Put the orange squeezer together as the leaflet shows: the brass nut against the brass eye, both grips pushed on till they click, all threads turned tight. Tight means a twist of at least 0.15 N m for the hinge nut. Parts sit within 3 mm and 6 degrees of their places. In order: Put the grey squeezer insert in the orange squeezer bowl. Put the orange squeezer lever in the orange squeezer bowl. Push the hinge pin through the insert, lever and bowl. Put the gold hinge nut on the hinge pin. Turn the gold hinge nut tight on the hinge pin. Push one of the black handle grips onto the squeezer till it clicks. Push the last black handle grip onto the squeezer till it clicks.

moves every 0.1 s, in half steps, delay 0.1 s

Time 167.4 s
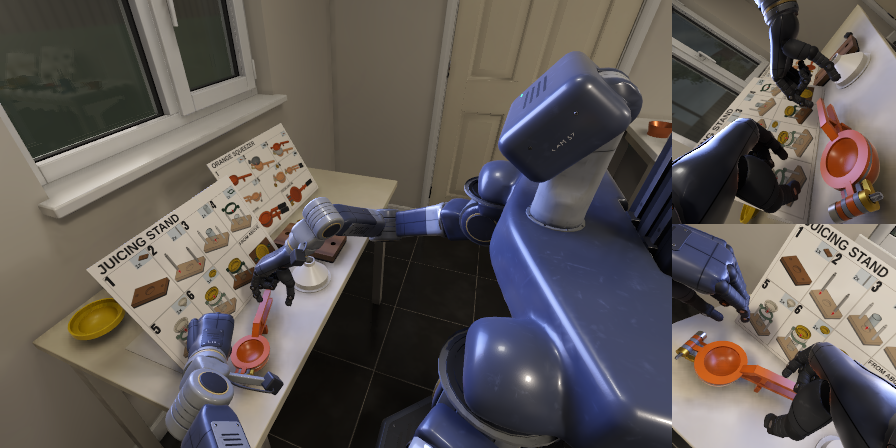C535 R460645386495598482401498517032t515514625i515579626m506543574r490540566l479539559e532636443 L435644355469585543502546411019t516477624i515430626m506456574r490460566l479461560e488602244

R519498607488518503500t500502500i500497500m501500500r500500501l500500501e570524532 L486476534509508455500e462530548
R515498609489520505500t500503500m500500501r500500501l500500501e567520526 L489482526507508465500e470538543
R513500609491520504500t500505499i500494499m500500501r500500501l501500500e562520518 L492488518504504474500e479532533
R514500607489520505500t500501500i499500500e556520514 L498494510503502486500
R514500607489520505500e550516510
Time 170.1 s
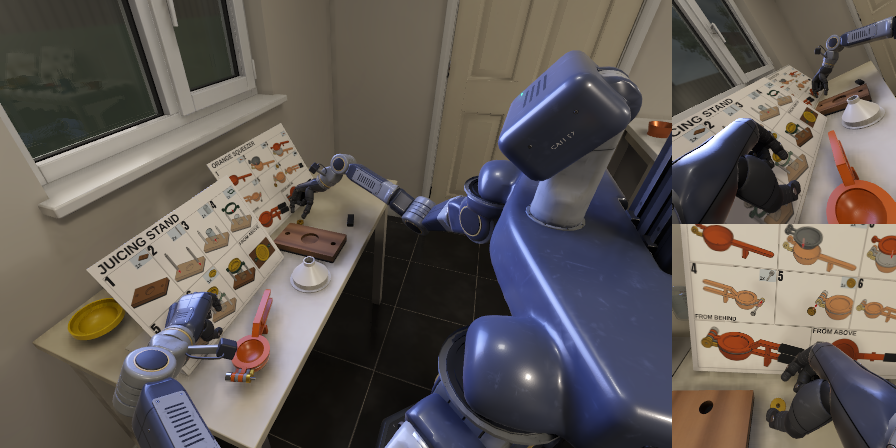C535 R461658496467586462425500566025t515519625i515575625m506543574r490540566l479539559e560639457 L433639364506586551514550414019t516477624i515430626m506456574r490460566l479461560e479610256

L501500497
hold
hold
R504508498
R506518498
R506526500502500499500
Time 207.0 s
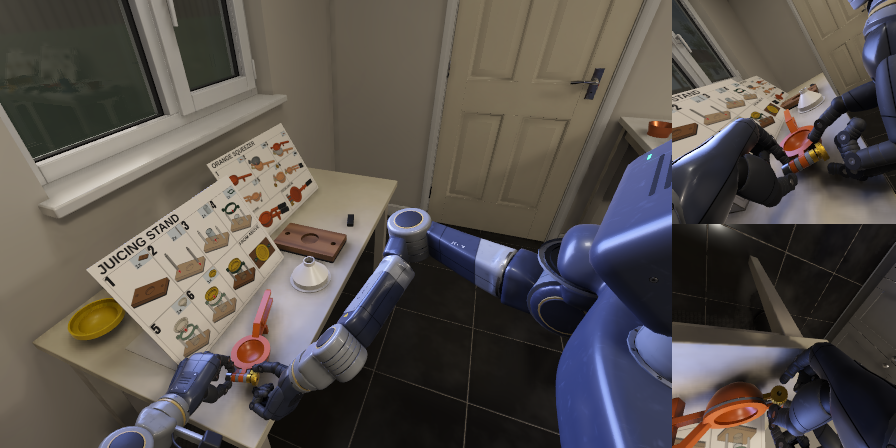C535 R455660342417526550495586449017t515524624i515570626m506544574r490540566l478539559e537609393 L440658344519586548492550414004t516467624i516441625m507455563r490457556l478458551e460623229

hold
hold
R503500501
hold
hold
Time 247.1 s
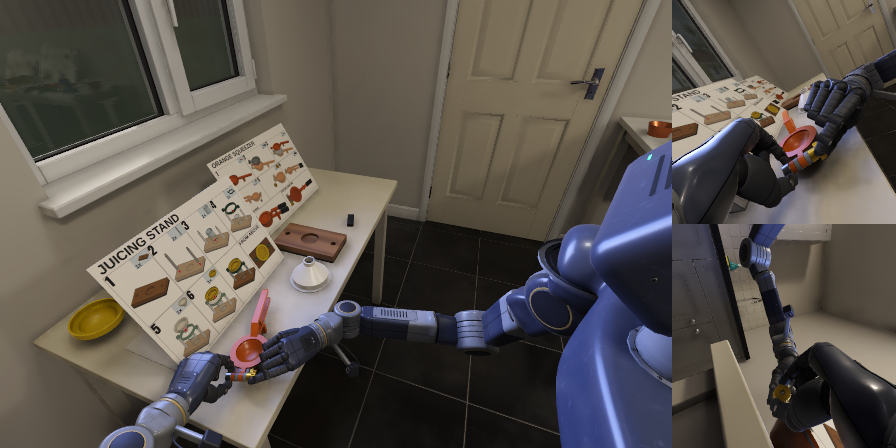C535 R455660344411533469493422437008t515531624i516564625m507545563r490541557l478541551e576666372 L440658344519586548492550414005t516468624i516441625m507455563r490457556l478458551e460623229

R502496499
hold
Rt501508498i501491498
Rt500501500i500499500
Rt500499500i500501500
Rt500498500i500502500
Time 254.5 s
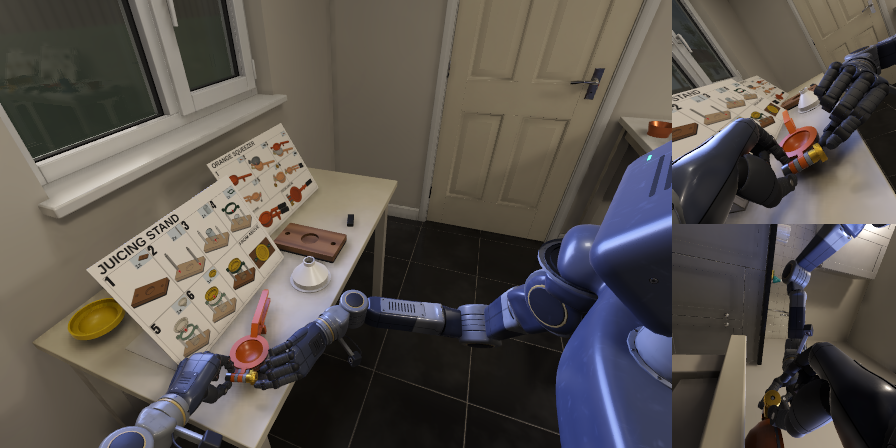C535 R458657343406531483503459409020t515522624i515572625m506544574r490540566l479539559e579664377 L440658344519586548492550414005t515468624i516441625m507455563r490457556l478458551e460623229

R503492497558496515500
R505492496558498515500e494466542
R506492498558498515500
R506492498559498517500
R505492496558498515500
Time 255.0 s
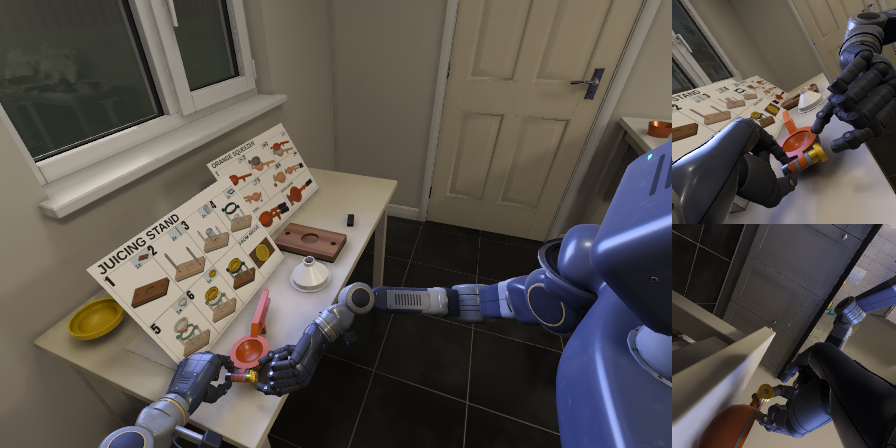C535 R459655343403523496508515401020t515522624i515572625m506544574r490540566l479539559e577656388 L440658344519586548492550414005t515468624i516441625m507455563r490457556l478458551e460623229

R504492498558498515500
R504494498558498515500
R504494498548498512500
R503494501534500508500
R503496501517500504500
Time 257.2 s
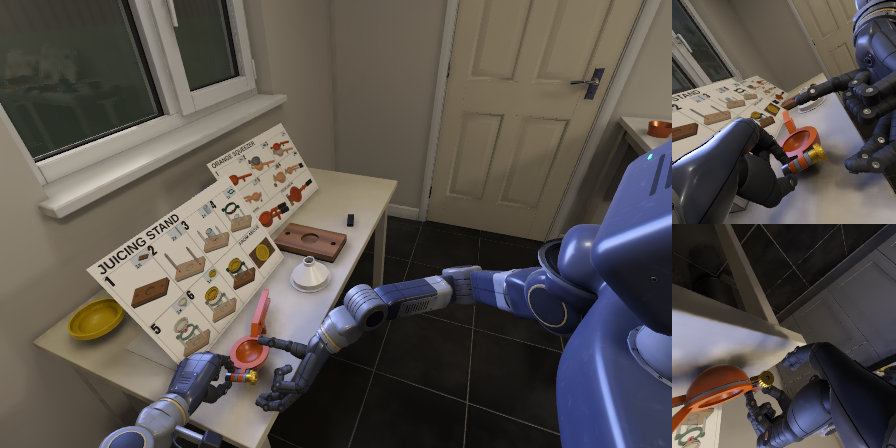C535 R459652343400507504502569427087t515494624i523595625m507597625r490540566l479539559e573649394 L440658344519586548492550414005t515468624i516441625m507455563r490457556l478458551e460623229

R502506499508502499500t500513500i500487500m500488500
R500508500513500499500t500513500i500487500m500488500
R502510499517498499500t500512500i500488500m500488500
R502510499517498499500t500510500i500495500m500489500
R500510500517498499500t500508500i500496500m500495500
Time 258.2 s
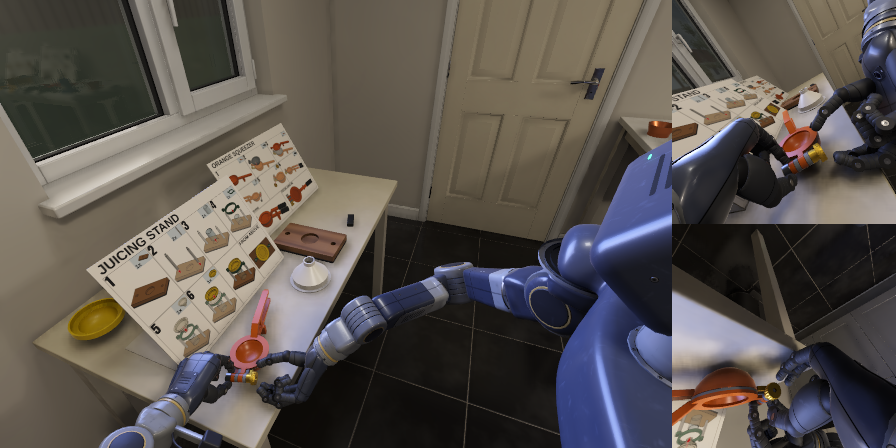C535 R459658343401509506504586448033t515522624i523570625m506571625r490540566l479539559e568646394 L440658344519586548492550414005t515468624i516441625m507455563r490457556l478458551e460623229

R498506501513498499500i500501500
R496508502510500498500
R493508503
R487508505m500502500
R485508506i501503501m501503501
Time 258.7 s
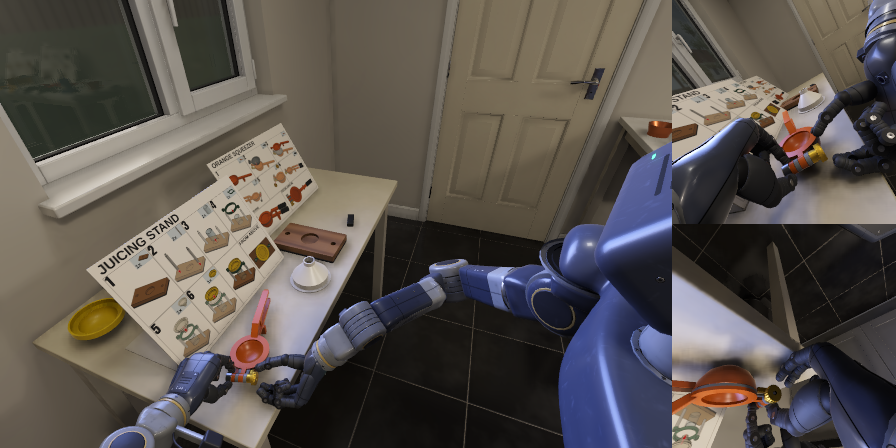C535 R458659342401509505506590457031t515523624i523569625m506569625r490540566l479539559e564644395 L440658344519586548492550414005t515468624i516441625m507455563r490457556l478458551e460623229

R481508506503502503500
R481508506m501504501
R489508505m501505501
R495508504i500500499m501506500
Rm502507500
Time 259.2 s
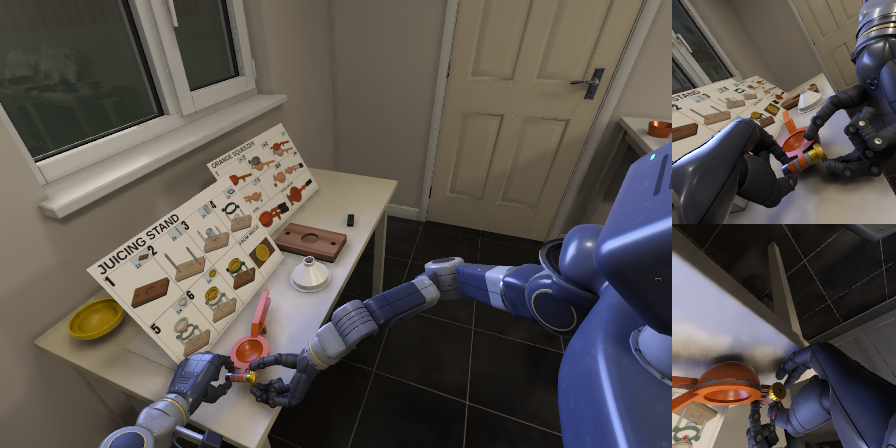C535 R455659343401510505507590458031t515523624i524572626m506568625r490540566l479539559e562643395 L440658344519586548492550414005t515468624i516441625m507455563r490457556l478458551e460623229

hold
Rm502507501
Rt500504500i500497500m501499501 Lt503473489
R497514503504502505500t500510500i500490500m500496500
R495518504505502507500t500505500m500495500
Rt500505500i500496500m501496500
Rt500505499i499500500m501501500
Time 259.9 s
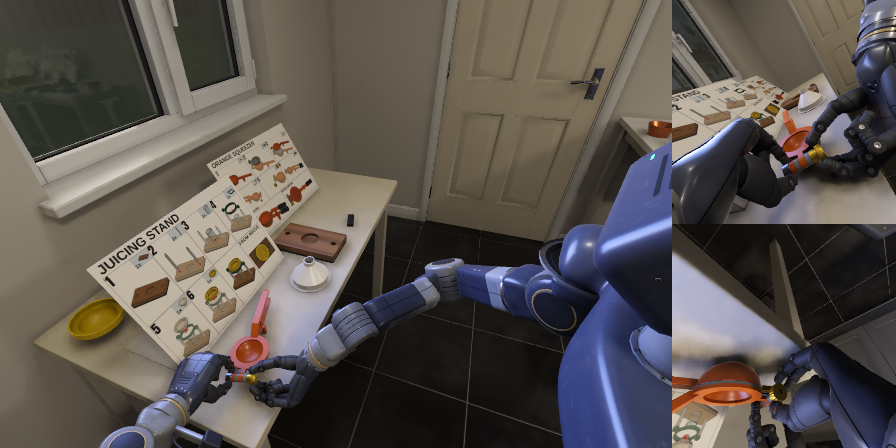C535 R455659343400508505505591458019t515528625i524564625m505561625r490540566l479539559e562644394 L440658344519586548492550414005t515468624i516442625m507455563r490457556l478458551e460623229

Rt501514496i499497499m501498499r500501498l500501498
R499510507t502522493i499493498m500495497r500500497l501500497
Ri499492497r500500497l501500497
Rt503522493i499490497m500492496r500500497l501500497
Rt503521493i499491497r500500497
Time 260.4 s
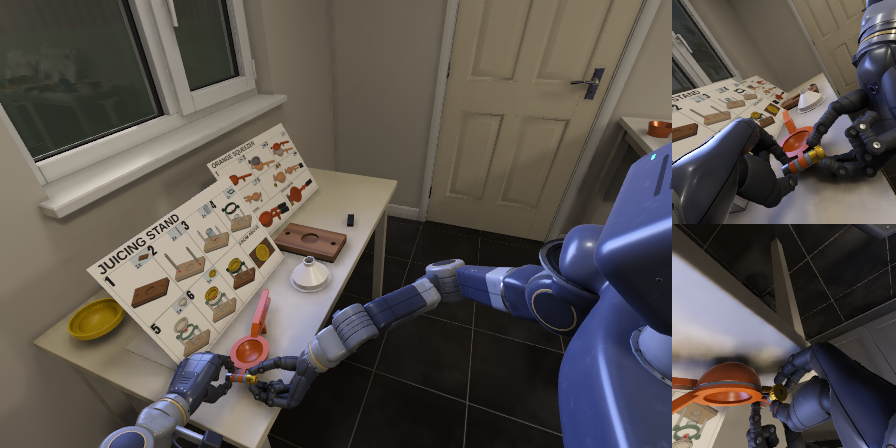C535 R455660343400508505505591458016t515530624i524563625m505560625r490540564l479539557e562644394 L440658344519586548492550414005t515468624i516442625m507455563r490457556l478458551e460623229

Rr500500497l500500498
R500510504500502500500t503520494i498493498m501494498r500500497l500500498
R498510505488502503500t503519494l500500498
R498510505476502504500r500501497l500501498
R500508504482502503500t503518494i499494498m500494497
Rt505517495i500496498
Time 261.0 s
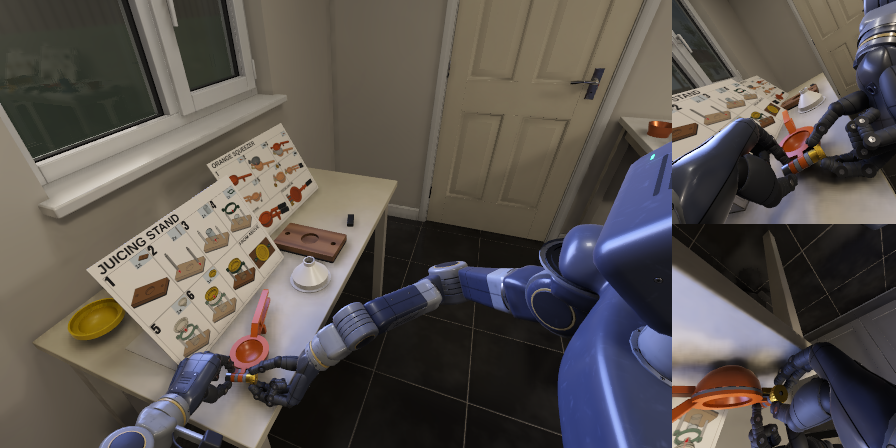C535 R454660343400507505504587450016t513529624i523561625m506560625r491540558l479540553e565646394 L440658344519586548492550414005t515468624i516442625m507455563r490457556l478458551e460623229

Rr499501499l500501499
Ri499496499
R499508503497500499500t505518495r499501499l500501499
R499508503486500502500r500502499
R501506502473500503500t506518495
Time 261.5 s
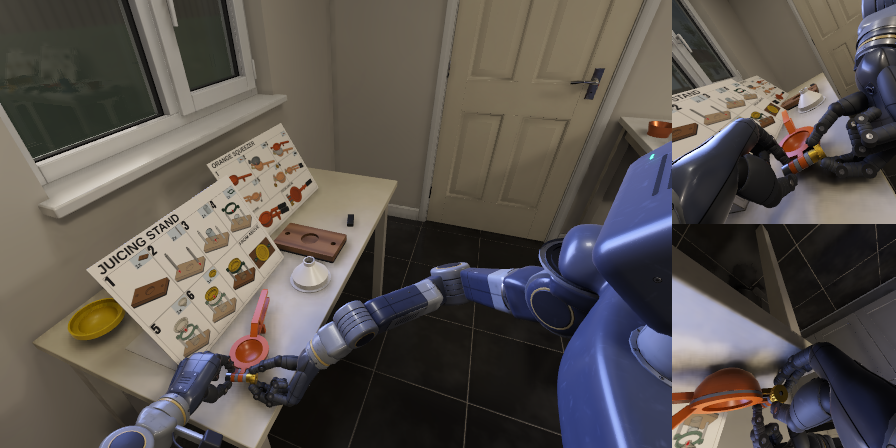C535 R454660343400507505503585448017t513529624i524561625m506560625r490541557l478541551e566646394 L440658344519586548492550414005t515468624i516442625m507455563r490457556l478458551e460623229

R502506504479502502500
hold
hold
R499506503485500500500
R499506503473500503500
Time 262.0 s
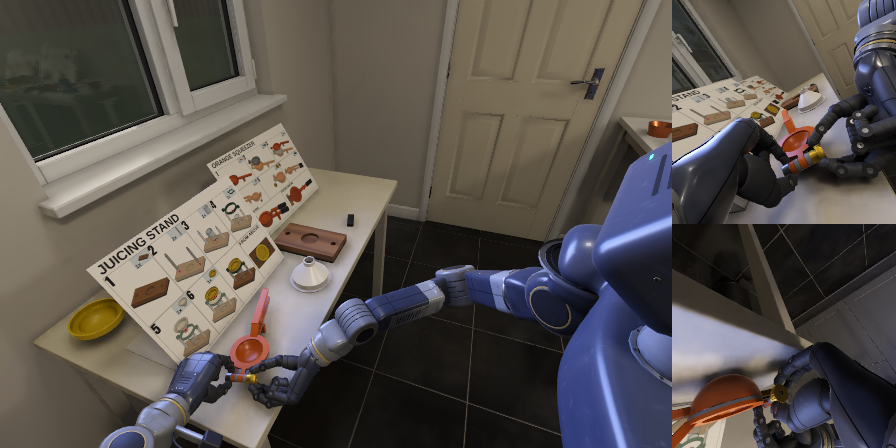C535 R454660343400505504502578437017t513529624i524561625m506561625r490543556l478542551e569648393 L440658344519586548492550414005t515468624i516442625m507455563r490457556l478458551e460623229

R500504504481500501500
hold
R500504504497502499500t507517495i499495498
hold
hold
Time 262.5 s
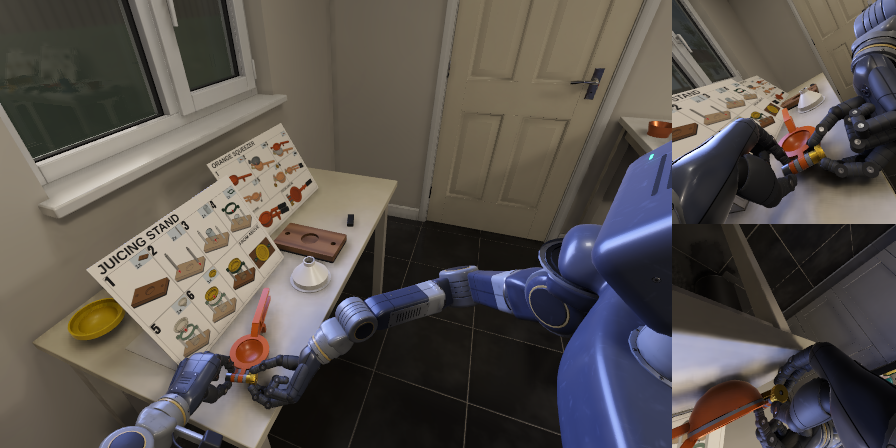C535 R454660343400505503501569428017t513529624i524562625m506561625r490543556l478542551e571649393 L440658344519586548492550414005t515468624i516442625m507455563r490457556l478458551e460623229

Rt507519495i499494498
Rt505515496i499495499m500494498
Rt502505499i500498499m500498499
Rt500499500i500501500m500501500
Rt500498500i500502500m500502500
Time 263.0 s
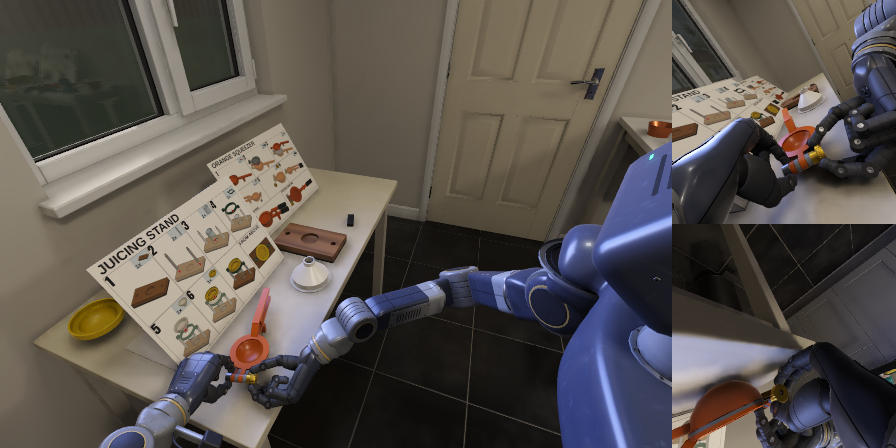C535 R454660343400505503501569428018t514529624i524562625m506561625r490543556l478542551e571649393 L440658344519586548492550414005t515468624i516442625m507455563r490457556l478458551e460623229

Rt501497500i500504500m500503500
R501502502500500500500t501497500i500506500m500504500
Rt501495499i501510500m500507500r500498504l500499504
Rt501497500i501511501r500499504l500499503
Rt501499500i501511501r500498507l501498505
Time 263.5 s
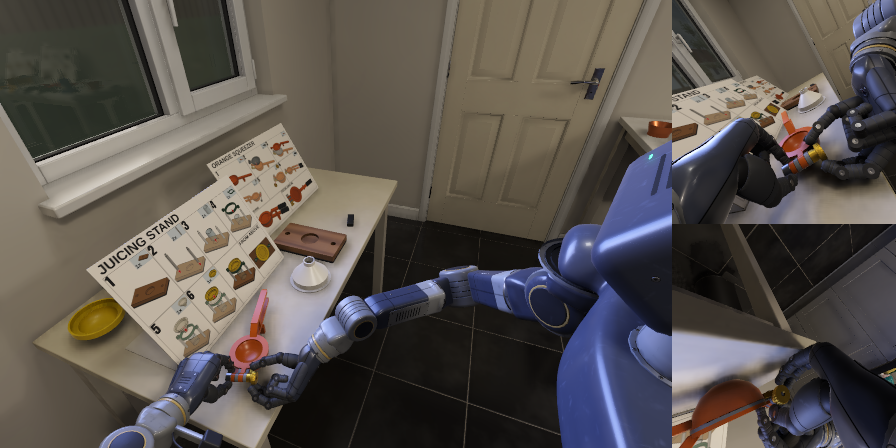C535 R454660344400505504501569428027t514523624i523564624m506567625r490542557l478541552e571649394 L440658344519586548492550414005t516468624i516442625m507455563r490457556l478458551e460623229

Ri502510501r500500504l500500503
R503508497i502510500r500500503l500500503
Rr500500502l500500503
R505510496504500500500i502509500r500500502l500500502
R504510494521500498500i502509501
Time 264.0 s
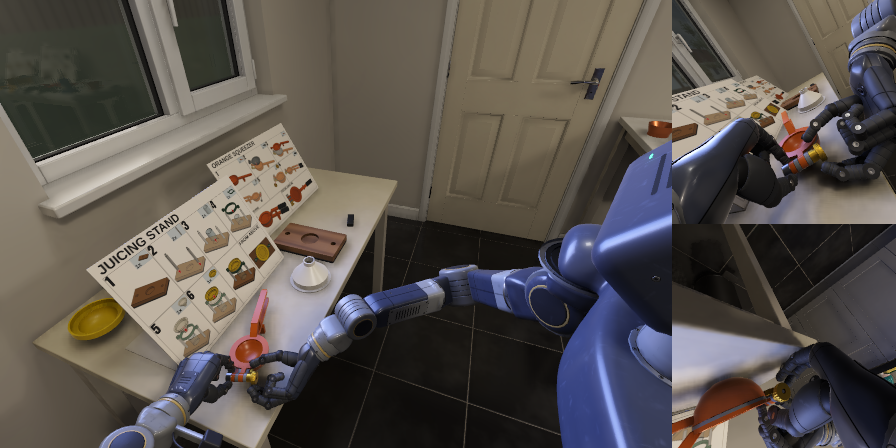C535 R454660344400505503501569428032t515522624i523569625m506570625r490541564l478540558e571648394 L440658344519586548492550414005t516468624i516442625m507455563r490457556l478458551e460623229

R504512494542500496500i502510501r500499501l501500501
R504512498552500494500r500499501
R504514505550502494500
R504516509532502498500m500501500l500499500
R505518511514502498500i504507500
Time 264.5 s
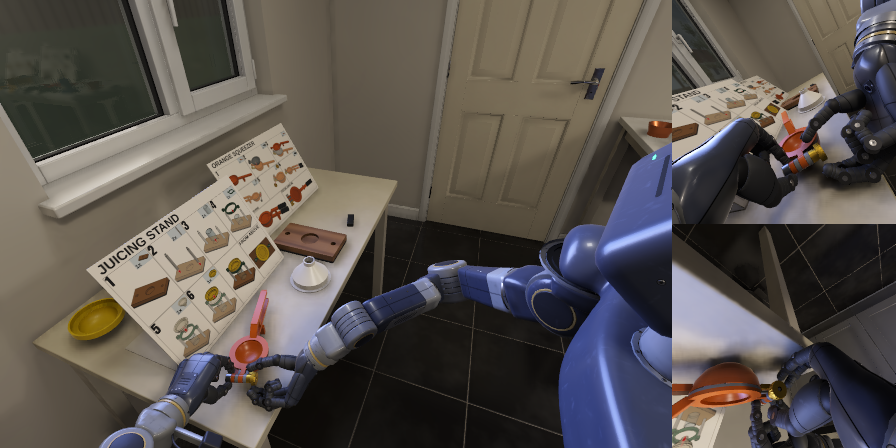C535 R454659342400507505504589454033t515522624i522572626m505568625r490540566l479540559e563644394 L440658343519586548492550414005t516468624i516442625m507455563r490457556l478458551e460623229

Rm501504501
Ri505507500m502505501
Rt500505500i503499500m502498501
R506522515506500500500t500511500i501490500m501496500
R508526518508500499500t500505500i501492500m501495500
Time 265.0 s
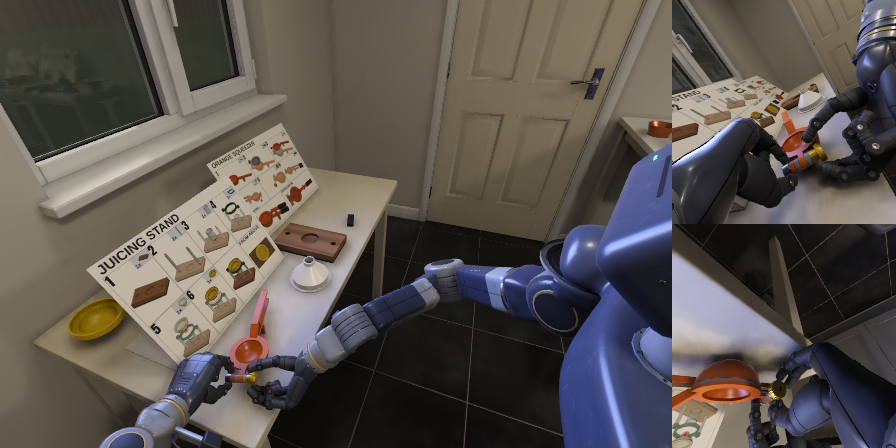C535 R454659342400508506505590457027t515525624i523568625m506565625r490540566l479539559e561644394 L440658344519586548492550414005t516468624i516442625m507455563r490457556l478458551e460623229

Rt500505500i500495500m501497500
Rt501506498i500499499
Rt502515496i499496498m501498498r500500498l500501498
Rt503521493i499493497m501495496r500500497l501500497
R503516512504500500500t503520494i499494498r500500497l501501497
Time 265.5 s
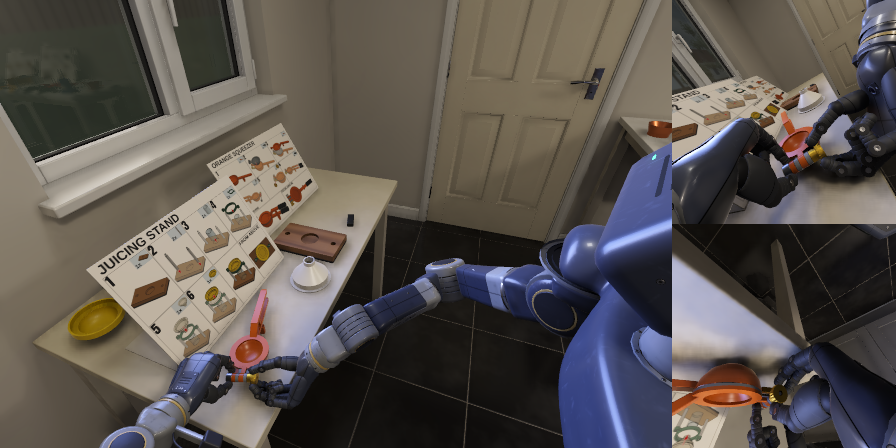C535 R455660343401508506505591459017t514528625i523561625m505558625r490540565l478539558e562644394 L440658344519586548492550414005t516468624i516442625m507455563r490457556l478458551e460623229

Rr500500497l501501498
Rt503520494r500500497l500500498
Rr500500497l500500498
R503516512503500501500
R503516512490500502500t503519494r500501497l500501498
R503516512479502502500
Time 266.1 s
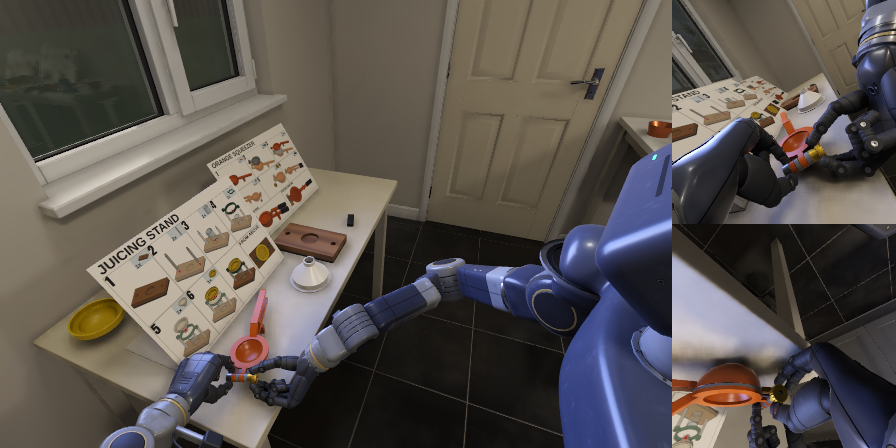C535 R455660343400508505505590457016t514528624i523561625m505558624r490540559l479540554e563644394 L440658344519586548492550414005t516468624i516442625m507455563r490457556l478458551e460623229

R502516510484502502500
R502514506m500495498r499501498l500501498
hold
R502514504502500499500
Rt506520494r500502499
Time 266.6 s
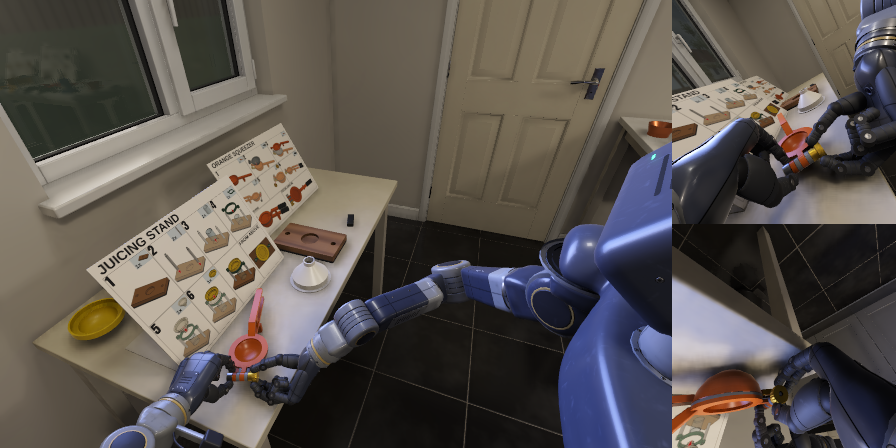C535 R455660344400507505504586449016t511528624i523560625m506559624r490542556l478542551e566645394 L440658344519586548492550414005t517468624i516442625m507455563r490457556l478458551e460623229

hold
R502514504498500501500
R502514504486500502500t507519495i500496498
R502514504475502502500
R501512502481502501500
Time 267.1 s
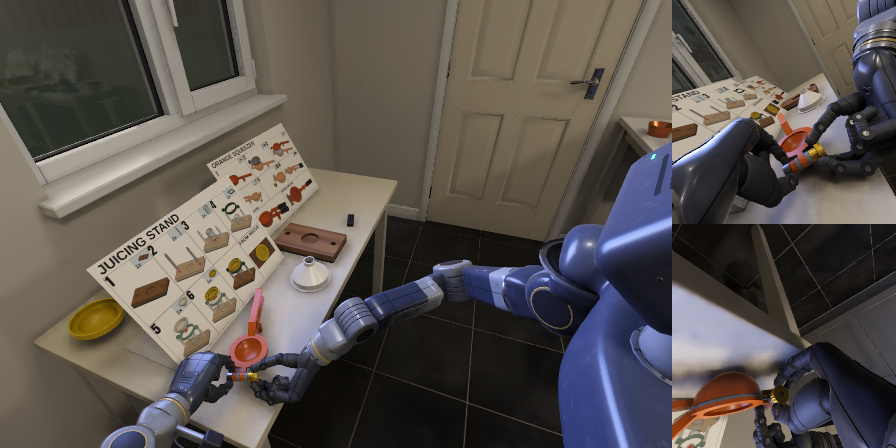C535 R455660344400507504504582443016t512528624i523559625m506560624r490543556l478542551e567645395 L440658344519586548492550414005t517468624i516442625m507455563r490457556l478458551e460623229

Rt505518495i499498499
hold
hold
R502512499486502502500i500498499
R502512499473502503500 Lt500472489
R503510501479500502500
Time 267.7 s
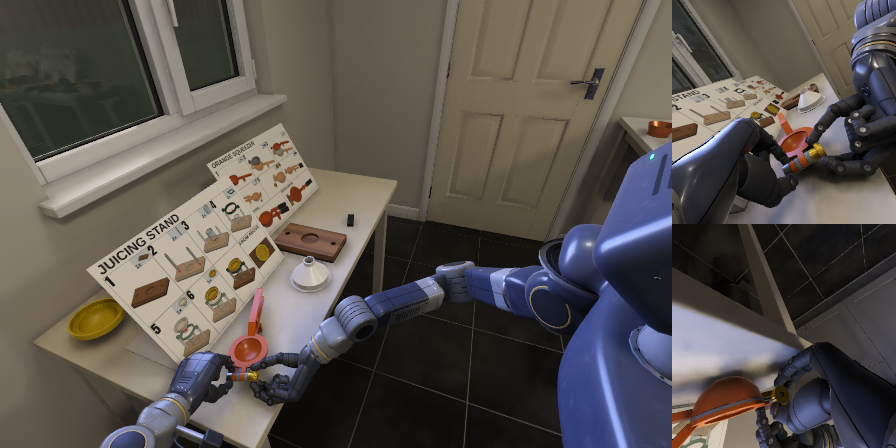C535 R455661344400506503503576435017t513528624i523559625m506560624r490543556l478542551e570647395 L440658344519586548492550414005t517468624i516442625m507455563r490457556l478458551e460623229

hold
hold
hold
R502510499483502501500
R502510499472502501500
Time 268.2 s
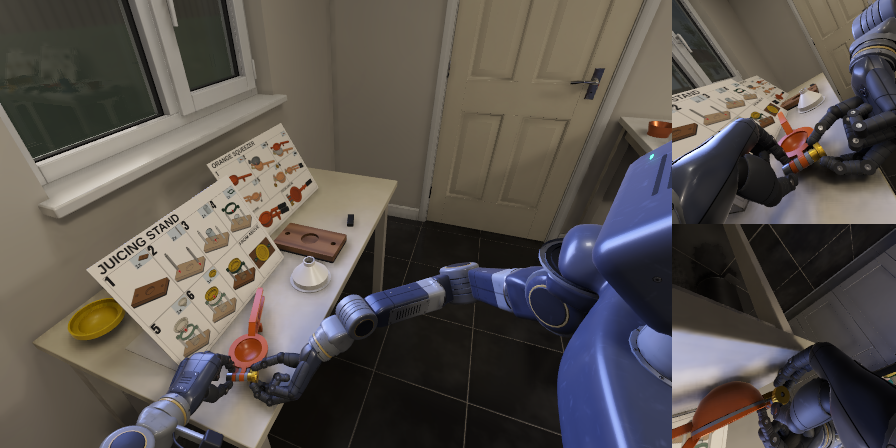C535 R455661345400506502502570429017t513528624i523559625m506561625r490543556l478542551e572647395 L440658344519586548492550414005t516468624i516441625m507455563r490457556l478458551e460623229

R503508501481502501500
R503506501492500501500m500491496
hold
Rt507518495
Rt506514497m499493497 Lt500479492i504523489
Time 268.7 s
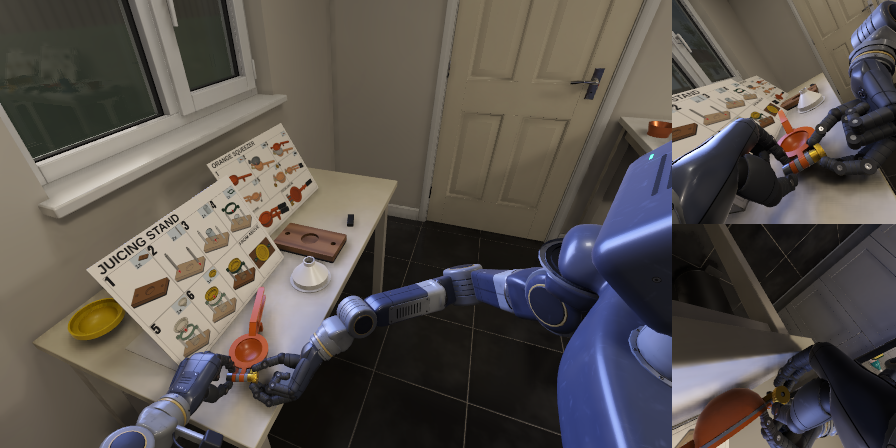C535 R455661344400505502501560420017t512528624i523559625m506561625r490543556l478542551e574648395 L440658344519586548492550414005t516468624i516442625m507455563r490457556l478458551e460623229

Rt502505499i500499500m500497499 Lt500493498i501508497
Rt500499500i500501500m500501500 Lt500501500i499499500
Rt500498500i500502500m500502500 Lt500502500i499498500
Rt501497500i500504500m500504500 Lt500503500i500498500
Rt501497500i500506501m500504500 Lt500504500i500497500
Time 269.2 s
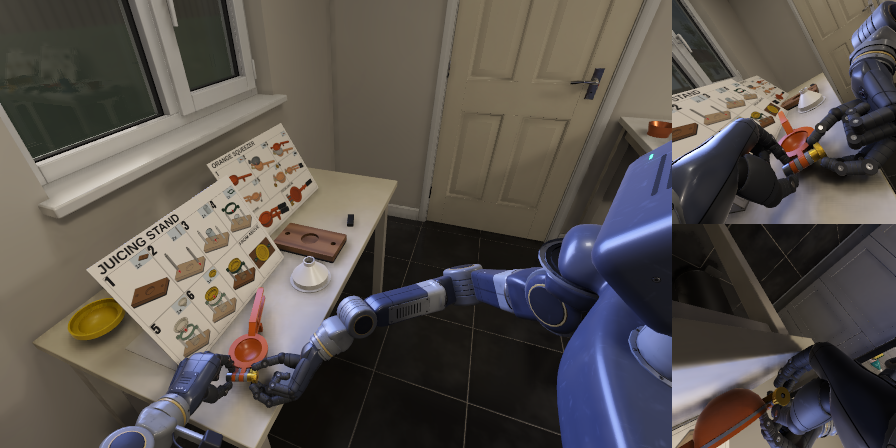C535 R455661344400505502501560420020t511525625i523559624m506563625r490543556l478542551e574648395 L440658344519586548492550414008t516470624i516439626m507455563r490457556l478458551e460623229

Rt503496500i501513501m500507500r500498504l500498504 Lt499511500i499488499m500502503r500500503l500502504
Rt503498500i502515501l500499503 Lt499517500i499480500m500503505r500501504l500501503
Rt503500500i502515501r500498507l501498506 Lt499523500i499475500m500500507r500502507l501502505
Ri502514501r500500504 Lt500525500i500475500m500500506r500501504
Ri502513500r500500502l500500503 Lt500521500i500478499m500499506r500499503l500500502
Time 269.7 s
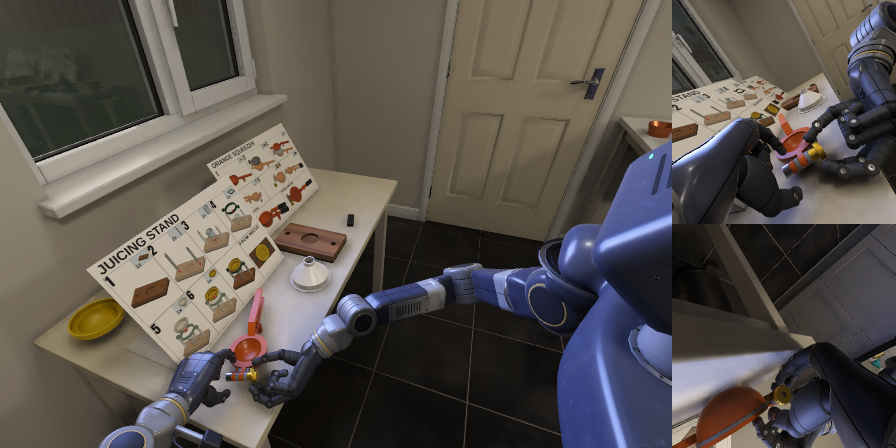C535 R454661345400505502501560420031t514521625i523565625m506570625r490541559l478540554e574648395 L440658344519586548492550414029t515484624i515422626m507457567r490458559l478460554e460623229

Rt500501500i502512500r500500502l500500502 Lt500514499i500486498r500500502l500500502
Ri503511500r500500502 Lt500507499
Ri503511500r500500502 Lr500500502l500500502
Rr500500502l501500501 Lr500500502l500500502
Lr500501501
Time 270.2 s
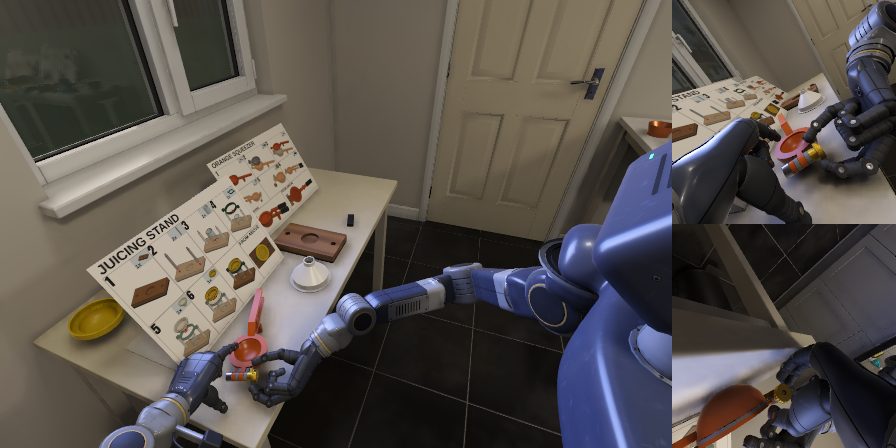C535 R454660345400505502501560420033t515523625i523571625m506571625r490541565l479539559e574648395 L440658344519586548492550414070t515511623i515395624m507456574r490459565l478461559e460623229

Ri503510501r500499501 Lr500501501l501500501
Lm500500501
hold
Ri503508500
Ri503507500
hold
Ri503506500
hold
R504514494506500500500
R504516494530500500500
R505518496556500500500i503506499e478504490 L500498500
R504522500570500501500 L498494501
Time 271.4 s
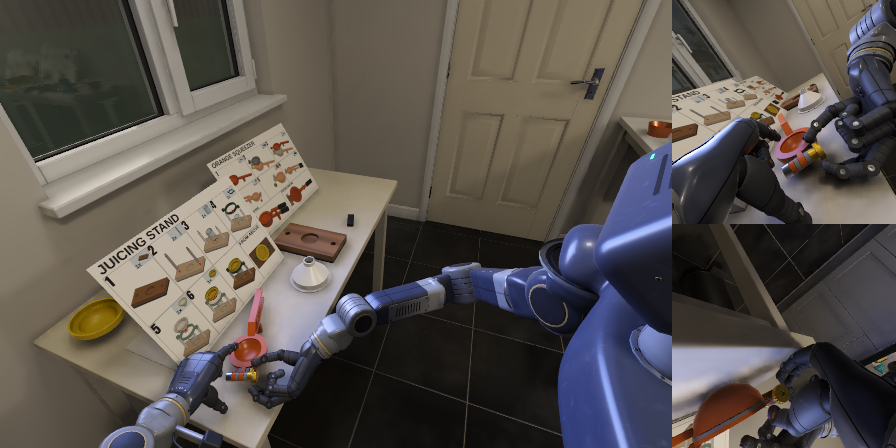C535 R454660344400505502501566425033t515523625i523571626m506571625r490540566l479539560e572647395 L440658344519586548492550414070t515511623i515395624m507456574r490460566l479461560e460623229

R504526509569502499500 L496486502
R501528519545504499500i505511501 L495476504499502503500
R500532522522502500500i505512501 L495470509498504505500
Ri506512501m501506501 L497468514496508510500
R500532522509502501500m502507501 L502474514495514513500
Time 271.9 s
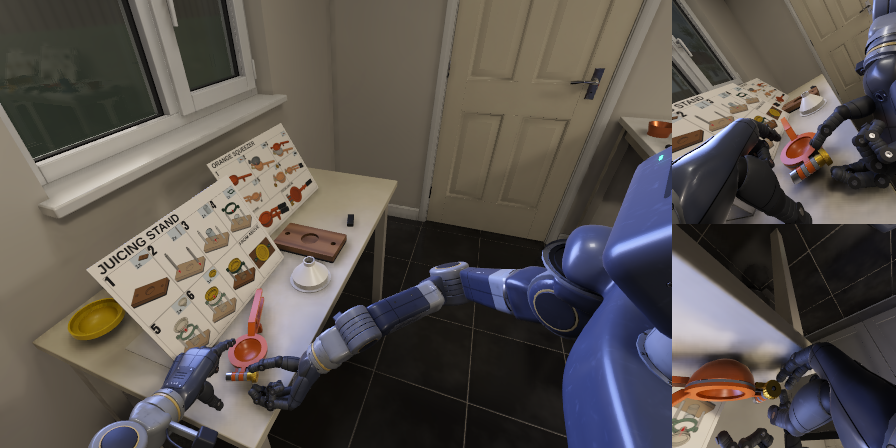C535 R455658342400503503501590457029t515523625i522569625m504566625r490540566l479539560e564646393 L439653344518586547490549414070t515511623i515395624m507456574r490460566l479461560e459620230

Ri507512500m503508501 L504482516493516514500e485468521
L507490517494516516500e486470523
Ri507512500m503508501 L508494518494518518500e488472524
Rm503509501 L510496520492520518500e489476531
Rm504509501 L511496521491522521500
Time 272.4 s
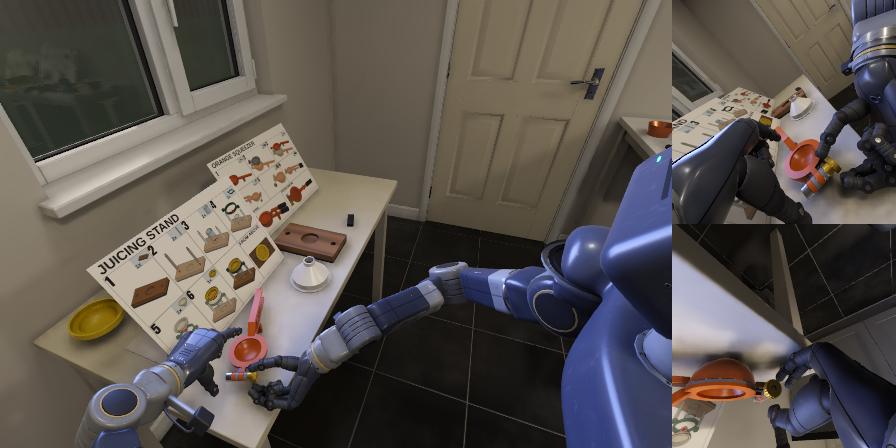C535 R455658342400503504501590457031t515523625i523569625m505568625r490540566l479539560e564646393 L441648347511591540470542414070t515511623i515395624m507456574r490460566l479461560e455612236

R503534523i506512500 L512498523490522524500
Rm504509501 L512496523490522524500
Rm505509500 L514496522490524524500
Ri505512500m505509500 L514496522490524524500
L514498522490524524500
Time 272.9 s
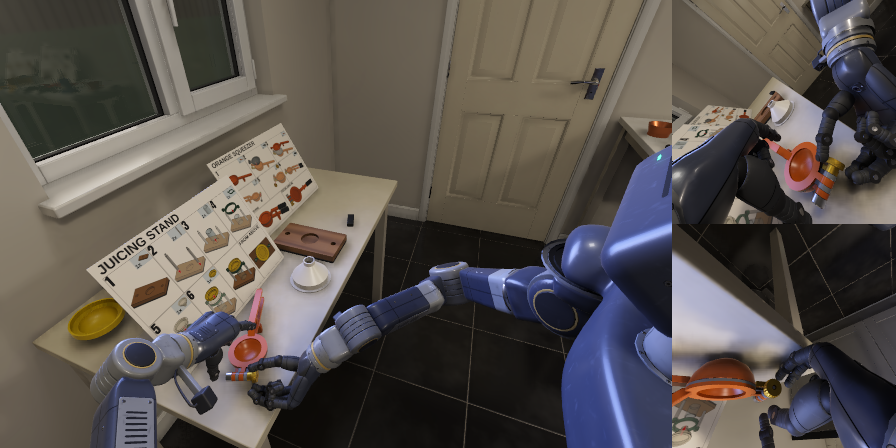C535 R455658342400503504501590456032t515523625i524571625m506569625r490540566l479539560e564646393 L443647352499595531444525421070t515511623i515395624m507456574r490460566l479461560e452605246

Rm505510500 L512498523490524524500e498468536
L511498521492522523500e498466538
Rm505511501 L512504519493520520500
Ri504510500 L510512518492518516500
L505516513496510510500
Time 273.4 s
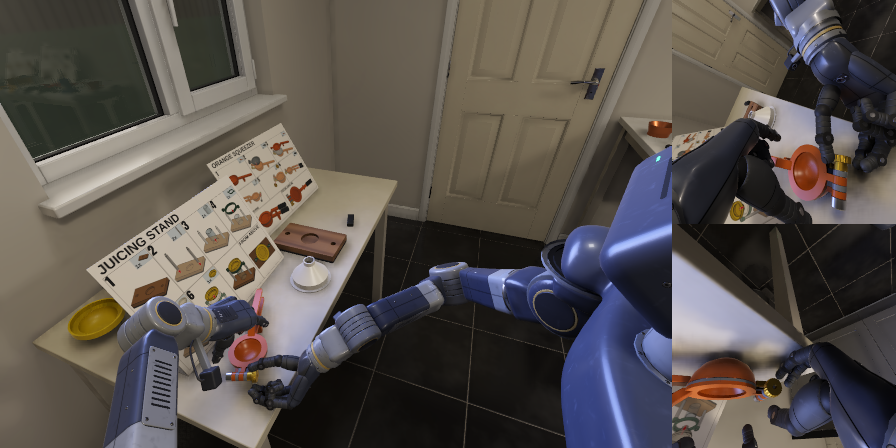C535 R454658342400503504501590456033t515523625i525572626m506569625r490540566l479539560e564646393 L446647357484595526425505434070t515511623i515395624m507456574r490460566l479461560e452598256

Ri503509500m504511500 L502516506
Ri503508499 L501512502
hold
Ri503508500 L499502503498500501500
Rm505511500
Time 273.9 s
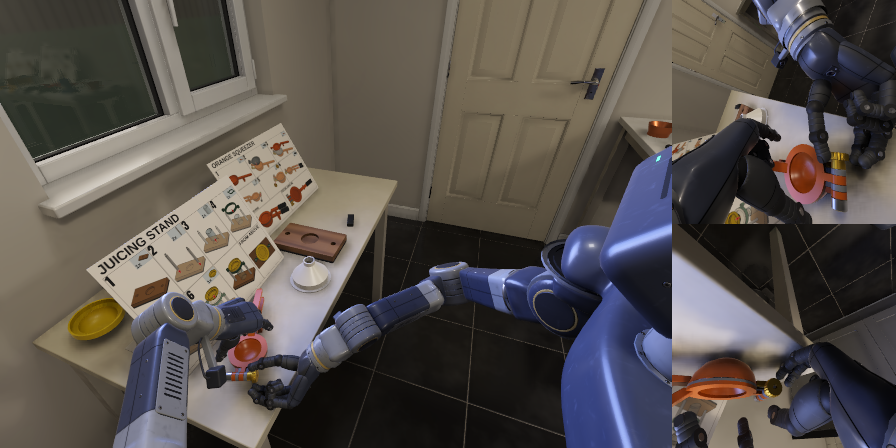C535 R454658342400503504501590456033t515523625i524571625m506570625r490540566l479539560e564646394 L447650358480595525422500437070t515511623i515395624m507456574r490460566l479461560e452599258

Ri503508500
Rm505512500
hold
Ri503507500
hold
Rm505513501
hold
hold
Rm506513500
Ri502507501
Ri502506501
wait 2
Ri502503500
hold
Ri502502500m506514500
hold
Ri501501499 L500506504
L498518505
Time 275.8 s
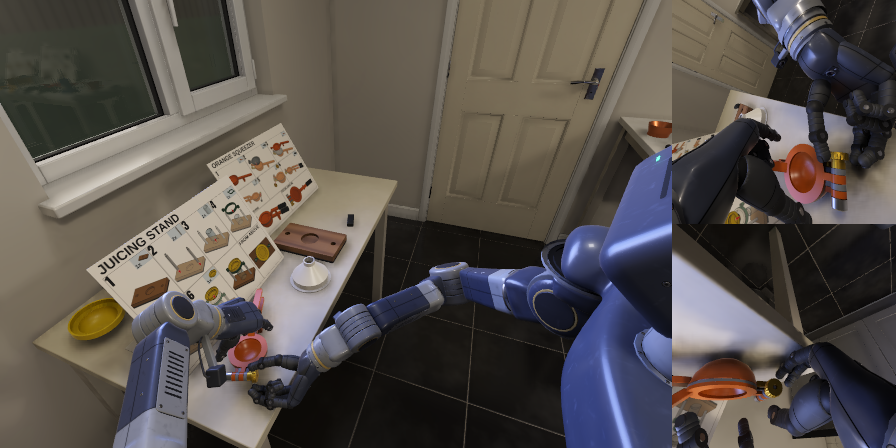C535 R454658342400503504501590456033t515523625i525573626m506570625r490540566l479539560e564646394 L447650358480595524422500437070t515511623i515395624m507456574r490460566l479461560e452598258

L498530505
Ri501503500 L498536505
Rm507515500 L500538504499500498500e500516506
L500534504
L499524503
